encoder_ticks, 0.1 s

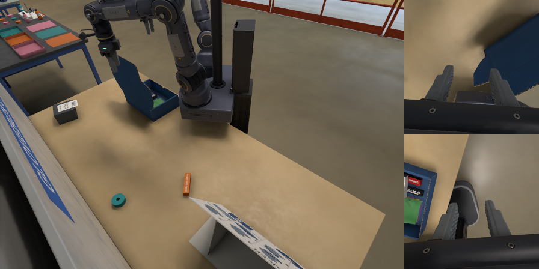R joints -12 15 -18 90 -16 75 8, 445 -306 1147, 0 0 -100, -17 -98 0, 38. L joints -33 5 -26 95 -18 84 24, 391 253 1202, 0 0 -100, 26 -97 0, 51. Torso joints 588. Base. Camera -198 1098 1675, 18 -69 -70, -98 -19 -6
1913,2214,1841,3068,1866,2904,2141,38,1669,2101,1747,3128,1843,3001,2322,51,588,0,0,2048

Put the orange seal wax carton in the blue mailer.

1913,2213,1841,3068,1866,2904,2142,38,1685,2080,1734,3150,1833,2988,2331,51,588,0,0,2048
